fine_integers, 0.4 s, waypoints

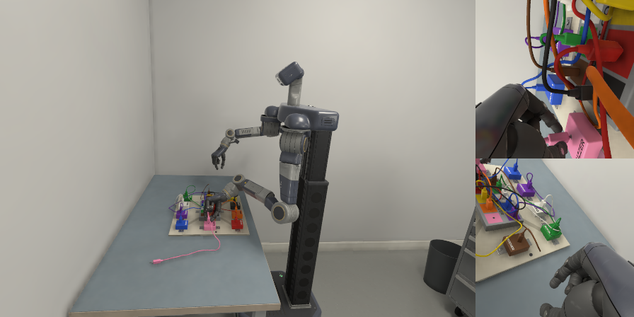R 364 -369 964, -8 12 -99, 82 57 0, 11, tips 15 29 124, 15 66 125, 6 43 74, -10 40 66, -22 39 60. L 430 116 857, 24 61 -76, -96 29 -7, 4, tips 14 -33 123, 17 -59 126, 6 -45 63, -10 -43 56, -22 -42 51. Base. Camera 443 1238 1485, -12 -96 -27, -99 11 5
36395,-36852,96447,-13907,-26771,-1043,1116,1460,2851,12414,1512,6603,12538,615,4332,7397,-1023,4044,6630,-2179,3892,5955,42978,11580,85708,-15137,19834,4798,406,1405,-3325,12349,1680,-5919,12556,643,-4543,6293,-1026,-4288,5594,-2188,-4153,5089,0,0,0

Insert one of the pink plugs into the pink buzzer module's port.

36361,-36819,96474,-13909,-26773,-1042,1192,1473,2840,12417,1507,6616,12539,652,4341,7419,-1028,4061,6597,-2151,3885,5955,43154,11876,86426,-16274,21719,3510,594,1411,-3192,12357,1561,-6186,12553,643,-4343,6993,-1026,-4088,6194,-2088,-3953,5589,35,54,3
